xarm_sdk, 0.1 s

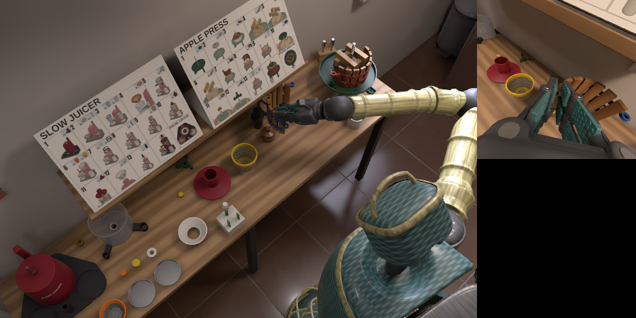R 707 -120 1006, 68 49 -54, 59 -81 1, 9. Base. Camera -47 446 2323, 45 -22 -87, -52 -85 -5
arm.set_servo_cartesian([707.5, -120.0, 1006.2, 179.3, -57.3, 36.8])
arm.set_gripper_position(72)
base.move(0.0, 0.0, 0.0)

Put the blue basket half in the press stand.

arm.set_servo_cartesian([731.6, -170.3, 1008.4, 178.5, -57.8, 33.2])
arm.set_gripper_position(0)
